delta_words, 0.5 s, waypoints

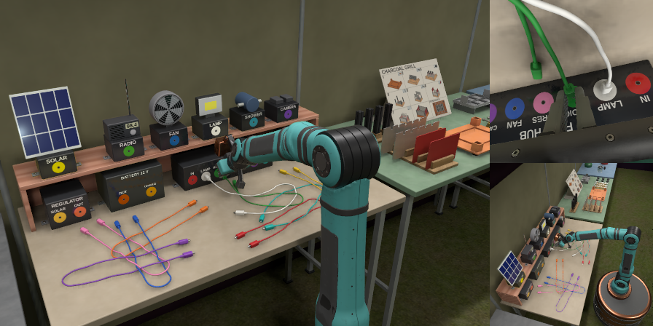R -84 767 1450, -38 69 61, -85 0 -53, 12. Base. Camera 819, 0 45 89, 100 1 0

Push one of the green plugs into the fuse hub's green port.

R left 14 down 2 away 24 tipaway 1 close 12 B500500500
